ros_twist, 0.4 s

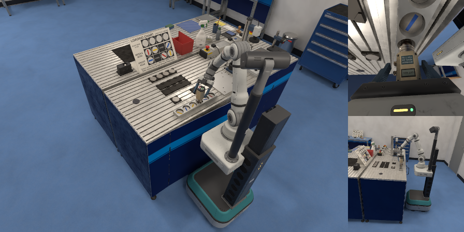R 422 3 998, -19 63 -76, -96 -29 0, 84. Base. Camera -477 921 2071, 55 -42 -72, -58 -82 3

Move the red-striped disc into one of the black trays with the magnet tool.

twist: {linear: {x: -0.005, y: 0.002, z: 0.050}, angular: {x: -0.40, y: -0.12, z: 0.00}}
gripper: {position: 0.084}
cmd_vel: {linear: {x: 0.000, y: 0.000}, angular: {z: 0.000}}
